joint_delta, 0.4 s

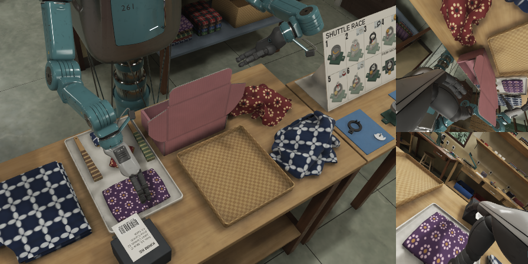R joints 41 17 -9 78 21 -69 8, 633 -273 82, 5 11 -99, 100 -1 5, 96, tips 15 -29 113, 21 122 114, 4 123 114. L joints 70 33 -39 64 113 -106 153, 534 158 287, 10 -99 -11, 66 -1 75, 32, tips 15 -23 124, 21 -70 125, 4 -70 125. Torso joints 324. Base. Camera 1192 -489 1012, -51 39 -76, 53 84 7

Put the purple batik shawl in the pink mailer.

R479489496428499590477500t500500500i500500500m500500500 L500500500500500500500499t500500500i500499500m500500500 B500500500
